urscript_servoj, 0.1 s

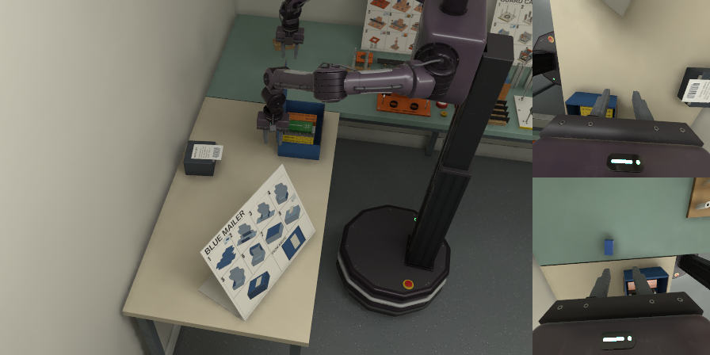R joints 96 27 -125 59 -64 21 29, 612 -271 1047, -1 1 -100, -99 -11 1, 40. L joints 95 26 -125 75 -58 12 60, 558 190 1008, -1 0 -100, 99 15 -1, 40. Torso joints 924. Base. Camera 217 1504 2382, 18 -63 -76, -96 -27 0
servoj([1.6689, 0.4698, -2.1796, 1.0219, -1.1165, 0.3748, 0.5037]) # right
rq_move(163) # right
servoj([1.6497, 0.4524, -2.1832, 1.3144, -1.0181, 0.2103, 1.0525]) # left
rq_move(161) # left
set_torso([0.924])
set_base([0.000, 0.000, 0.0000])

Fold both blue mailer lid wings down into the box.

servoj([1.5709, 0.4098, -2.1783, 0.9374, -1.0553, 0.3456, 0.4993]) # right
servoj([1.6164, 0.4506, -2.1652, 1.3020, -1.0110, 0.1805, 1.0138]) # left
set_torso([0.927])
set_base([0.000, 0.000, 0.0002])
